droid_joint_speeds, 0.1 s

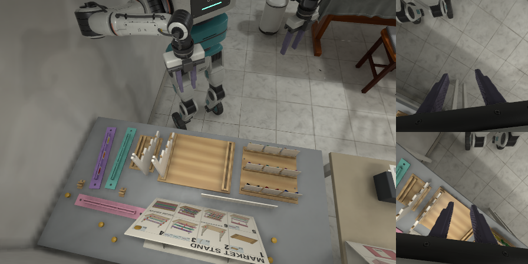R joints 128 55 -111 105 114 -96 57, 418 -279 1106, 0 0 -100, 17 99 0, 38. L joints 130 54 -124 111 111 -83 48, 417 272 1039, 0 0 -100, 0 100 0, 60. Torso joints 386. Base. Camera 904 -499 1730, -41 22 -88, 51 86 -2

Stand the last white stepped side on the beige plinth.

[0.03, 0.04, 0.01, 0.06, 0.00, -0.01, 0.03, 0.70, 0.02, 0.01, 0.01, 0.04, 0.00, 0.00, 0.03, 0.53, 0.000, 0.145, 0.000, -0.22]
